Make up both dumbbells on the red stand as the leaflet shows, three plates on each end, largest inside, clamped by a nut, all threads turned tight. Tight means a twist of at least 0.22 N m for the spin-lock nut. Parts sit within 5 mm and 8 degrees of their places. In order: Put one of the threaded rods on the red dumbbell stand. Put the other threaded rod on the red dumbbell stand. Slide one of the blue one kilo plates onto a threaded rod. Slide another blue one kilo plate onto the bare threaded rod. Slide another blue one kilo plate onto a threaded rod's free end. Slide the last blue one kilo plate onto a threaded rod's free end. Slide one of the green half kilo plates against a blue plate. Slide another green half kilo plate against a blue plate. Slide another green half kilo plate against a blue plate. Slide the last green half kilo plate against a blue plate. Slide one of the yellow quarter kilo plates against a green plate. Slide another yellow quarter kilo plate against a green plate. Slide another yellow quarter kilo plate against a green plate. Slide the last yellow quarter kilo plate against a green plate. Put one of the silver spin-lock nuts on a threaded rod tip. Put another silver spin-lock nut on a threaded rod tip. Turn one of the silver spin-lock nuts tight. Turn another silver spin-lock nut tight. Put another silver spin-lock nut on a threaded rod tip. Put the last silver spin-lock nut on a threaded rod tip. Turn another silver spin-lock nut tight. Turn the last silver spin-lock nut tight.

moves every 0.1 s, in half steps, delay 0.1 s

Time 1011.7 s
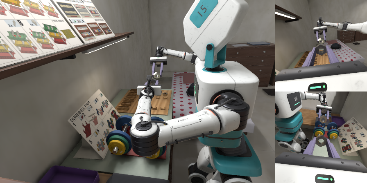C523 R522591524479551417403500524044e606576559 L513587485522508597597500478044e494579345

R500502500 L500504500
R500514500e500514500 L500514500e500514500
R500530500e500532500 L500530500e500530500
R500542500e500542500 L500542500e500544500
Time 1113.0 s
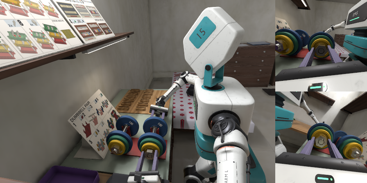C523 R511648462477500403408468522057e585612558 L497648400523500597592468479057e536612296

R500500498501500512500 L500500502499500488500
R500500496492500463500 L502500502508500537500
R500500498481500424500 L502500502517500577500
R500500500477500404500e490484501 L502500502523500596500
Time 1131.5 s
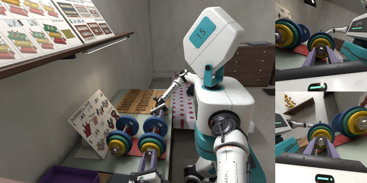C523 R511648462477501403418554520045e583608558 L497648400522500598587454480044e536612296

R500500502515500567500
R500498500520500590500
R500500500523500600500e508516499
R500500500523500594500
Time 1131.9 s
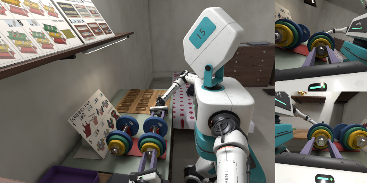C523 R511649462477500403403502523057e584610558 L497648400522500598587454480044e536612296

R500500500519500580500
R500500500511500547500
R500500500504500516478
hold
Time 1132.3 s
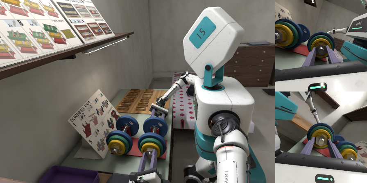C523 R511648462477500403414454521057e586612558 L497648400522500598587454480044e536612296

R500500498
hold
hold
hold
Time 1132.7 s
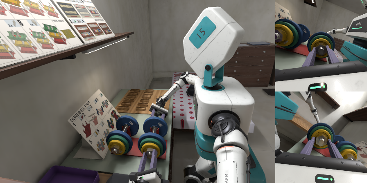C523 R511649462477500403414454521057e585613558 L497648400522500598587454480044e536612296

hold
hold
hold
R502500500493500473500e494490501 L502500500507502527500
R500500500488500451500 L500500500512502549500
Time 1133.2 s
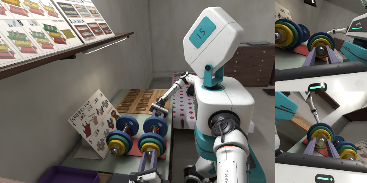C523 R511649462476500403414454521045e585613558 L497648400522500598587454480044e536612296

R500500500492500465500 L500500500508502535500
R500500500496500484500
hold
hold
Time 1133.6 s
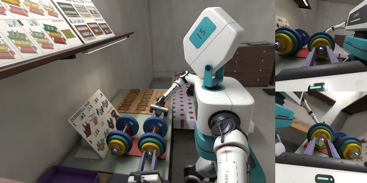C523 R511649462476500403406473523045e585611558 L497648400522500598594474479044e536612296

R500500500497500490519 L500500500503502508520
hold
hold
hold
hold
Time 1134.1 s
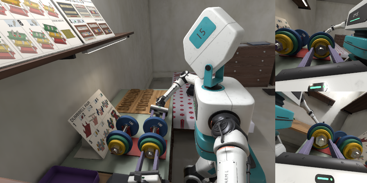C523 R511649462476500403406476523064e585611558 L497648400522500597595476478064e536612296

L502500500500500502500
R501500506500500496500 L499498494501500506500
R504500516497500490500 L496498484501500510500
R507498529496500484500 L493500471504500516500
